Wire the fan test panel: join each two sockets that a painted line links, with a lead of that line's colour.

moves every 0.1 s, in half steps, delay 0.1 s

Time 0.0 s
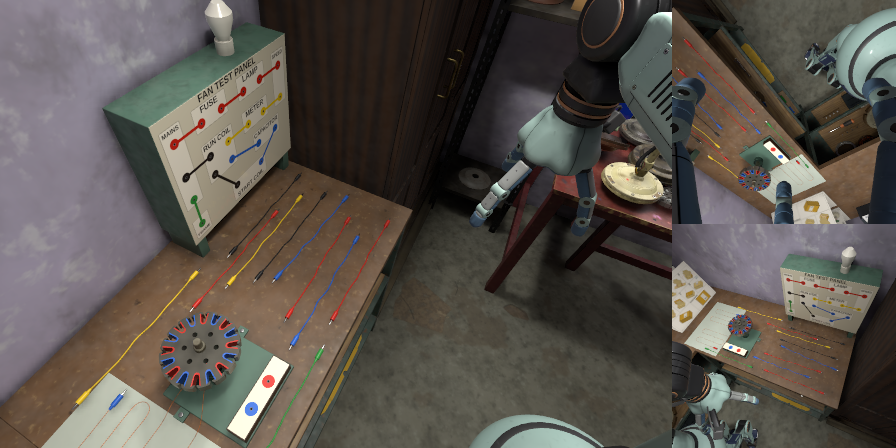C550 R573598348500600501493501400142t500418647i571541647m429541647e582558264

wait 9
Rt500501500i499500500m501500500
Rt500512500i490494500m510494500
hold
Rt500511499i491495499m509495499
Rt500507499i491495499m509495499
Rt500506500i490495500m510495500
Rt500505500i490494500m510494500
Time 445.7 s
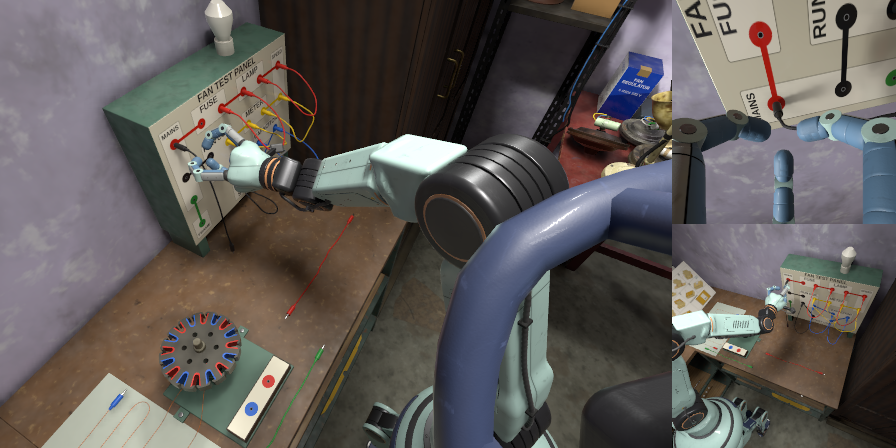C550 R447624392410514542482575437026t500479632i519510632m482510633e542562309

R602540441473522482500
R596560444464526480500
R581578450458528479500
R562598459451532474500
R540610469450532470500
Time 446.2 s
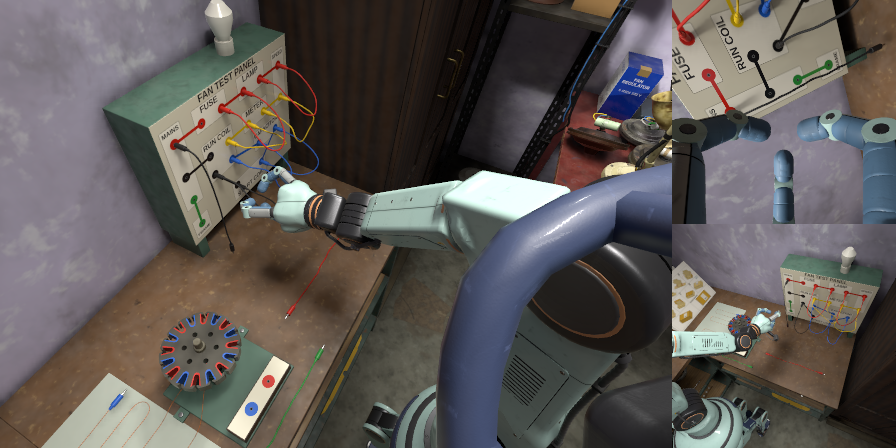C550 R471643378427545551476554419026t500479632i519510633m482510633e554558293

R511618482454530467500
R487624494456528465500
R461618508464526467500
R442602520473526472500
R424572531483522481500
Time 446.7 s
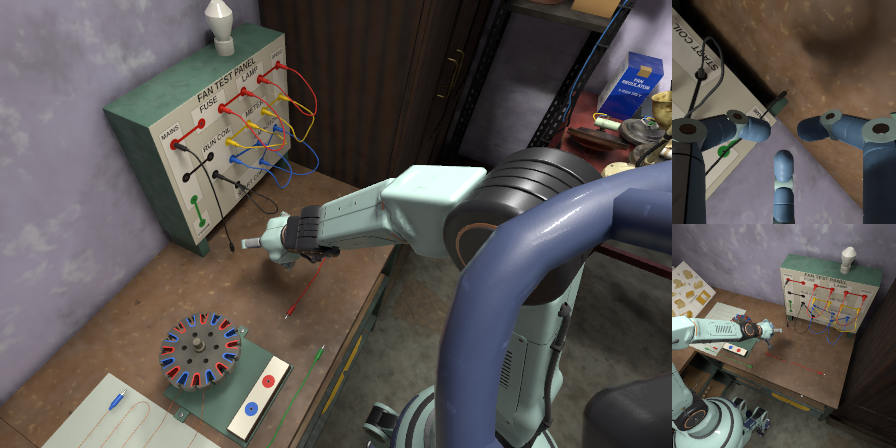C550 R466674379459580544465531412026t500479632i519510633m482510633e537564308

R413540541492518489500
R420532545499514494500
R435538547501508496500
R456544542500504498500
R475542531500502500500
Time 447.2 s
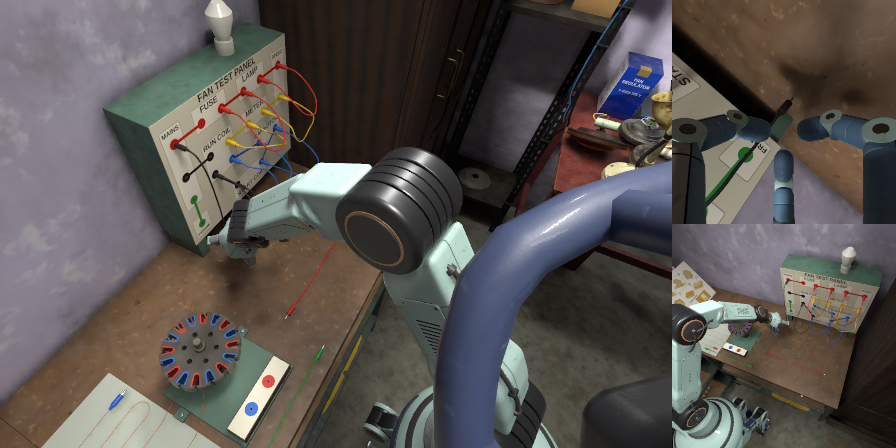C550 R448686390470584545458530415026t500479632i519510633m482510633e518577321

R489526518
R497508507
hold
R500498500
hold
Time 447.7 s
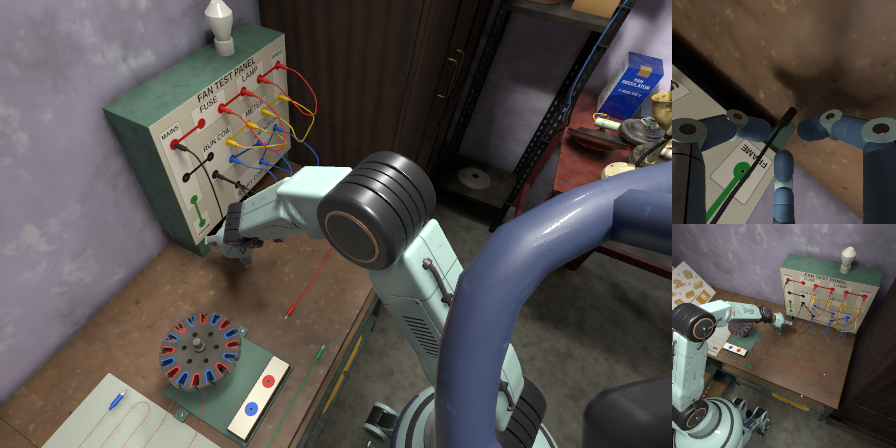C550 R446690392470584545457531415026t500479632i519510633m482510633e515580323

hold
R495512507498500500500
R490526512496502499500
R486532516494502499500
R486530514
R490526512498500500500
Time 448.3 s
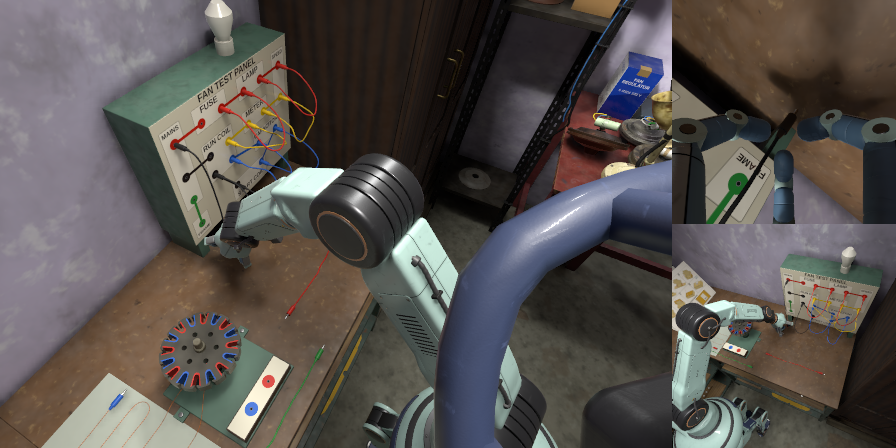C550 R444695395470585543457528414026t500479632i519510633m482510633e512584327

R493518507
R497510505
hold
hold
Rt500506500i496498500m504498500
hold
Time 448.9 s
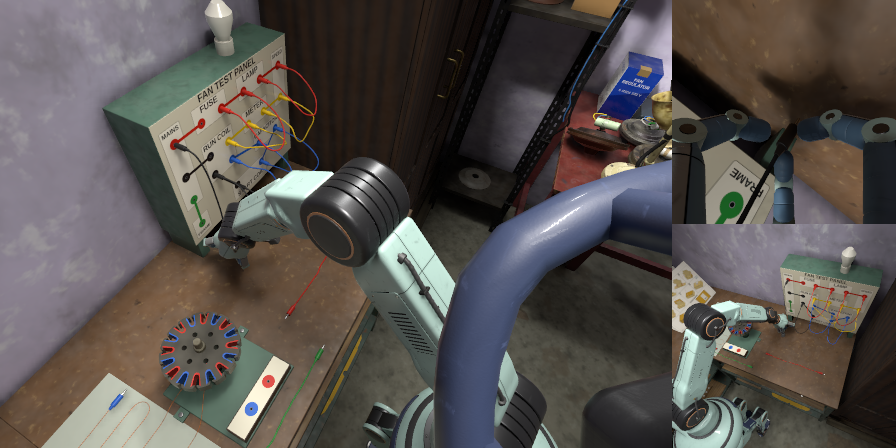C550 R443698396470585543457528414026t500479632i519510633m482510633e510586329

Ri496498500m504498500
Rt500504500i496498500m504498500
Rt500503500i496498500m504497500
Rt500503500i496498500m504497500
Rt500504500i496498500m505497500
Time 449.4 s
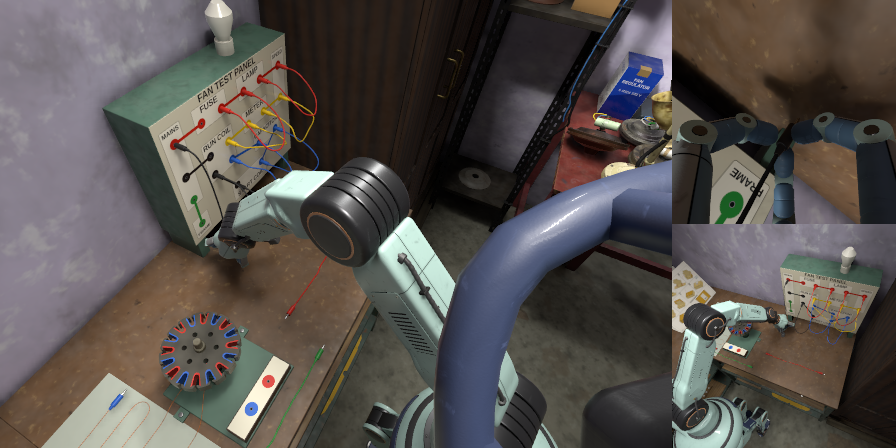C550 R442698396470585543457528414012t500486633i513507633m488507633e510586328

Rt500499500i496497500m501500500
Rt500500499i499499499m502499498
Rt500503497i495497496m505497495
Rt500507495i492496493m509495493
Rt500506497i493497495m507496495
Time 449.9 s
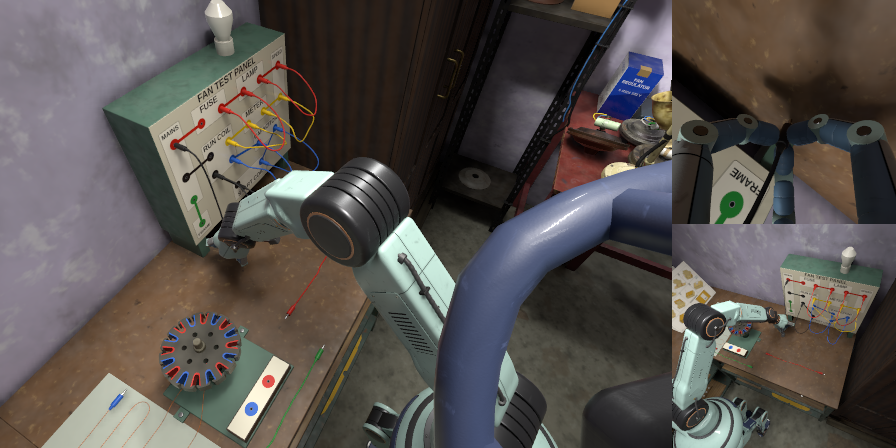C550 R442698396470585543457528414008t500487632i510505632m490506632e510586328

hold
Rt500504498
Rm506495496
hold
hold
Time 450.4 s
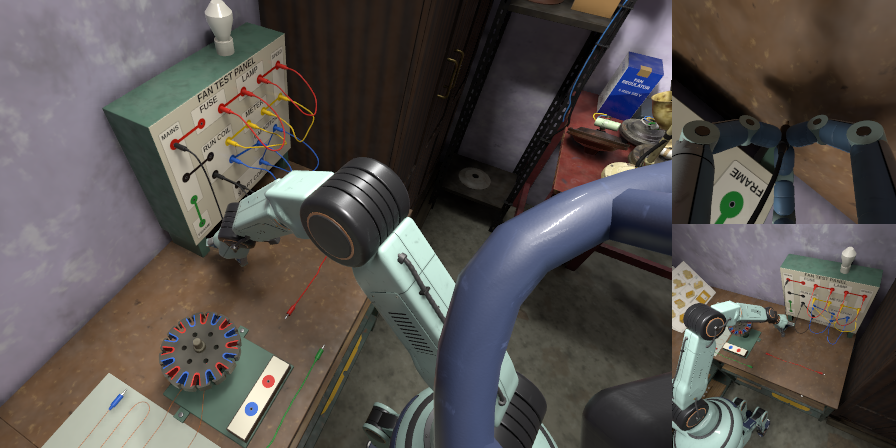C550 R442698396470585543457528414007t500489631i510506632m490506632e510586328

R515478491500498502500
R530454485502492502500
R547440480511480504500
R559436476517466505500
R569438477523456506500
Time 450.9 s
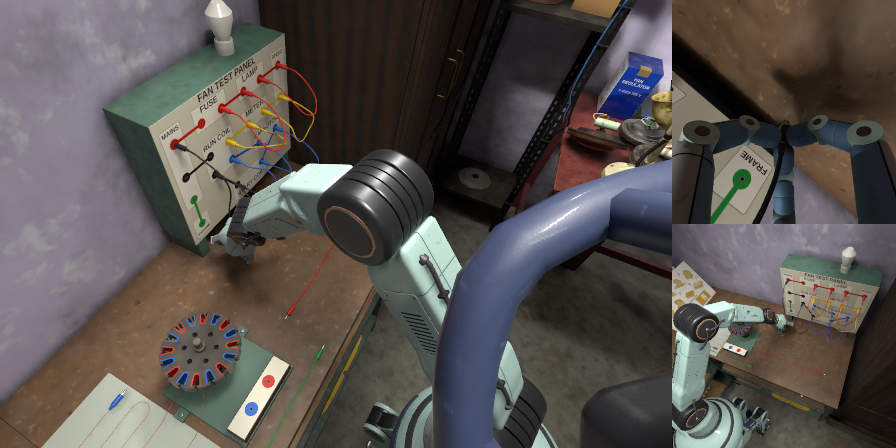C550 R450688393464582544465532412007t500489631i510506632m490506632e521575322

R577442477530452507500t500505497i493496494m507495495
R579446477537452506500t500506497i491495493m508494495
R576448481545454503500t500506496i490495492m509494494
R567444491551456502500i491495493
R553440503553460503500
